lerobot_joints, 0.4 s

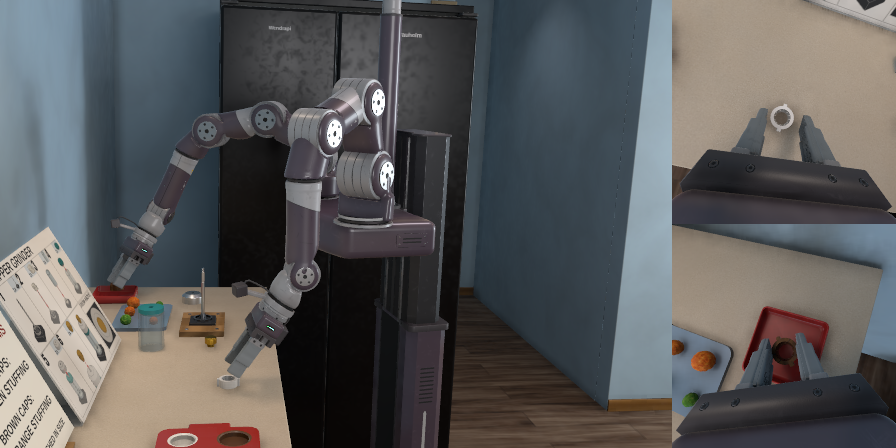R joints 26 54 37 64 93 24 48, 572 -340 929, 54 18 -82, 31 -95 0, 34. L joints 39 15 84 81 136 35 0, 364 318 924, 57 -5 -82, -8 -100 1, 46. Torso joints 862. Base. Camera 608 1653 1456, -31 -93 -18, -95 31 4
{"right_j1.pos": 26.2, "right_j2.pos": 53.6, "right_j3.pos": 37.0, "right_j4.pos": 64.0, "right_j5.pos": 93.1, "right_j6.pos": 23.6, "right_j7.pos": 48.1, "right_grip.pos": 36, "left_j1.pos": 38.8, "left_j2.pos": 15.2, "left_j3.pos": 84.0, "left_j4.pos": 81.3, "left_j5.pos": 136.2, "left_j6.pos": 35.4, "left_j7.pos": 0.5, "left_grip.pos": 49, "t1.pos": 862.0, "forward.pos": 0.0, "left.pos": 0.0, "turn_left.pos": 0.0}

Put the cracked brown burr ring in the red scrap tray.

{"right_j1.pos": 26.3, "right_j2.pos": 57.6, "right_j3.pos": 35.3, "right_j4.pos": 63.1, "right_j5.pos": 96.2, "right_j6.pos": 23.8, "right_j7.pos": 44.6, "right_grip.pos": 24, "left_j1.pos": 36.7, "left_j2.pos": 22.6, "left_j3.pos": 82.1, "left_j4.pos": 76.2, "left_j5.pos": 139.0, "left_j6.pos": 35.8, "left_j7.pos": -0.2, "left_grip.pos": 49, "t1.pos": 862.4, "forward.pos": -0.2, "left.pos": 0.1, "turn_left.pos": 0.0}
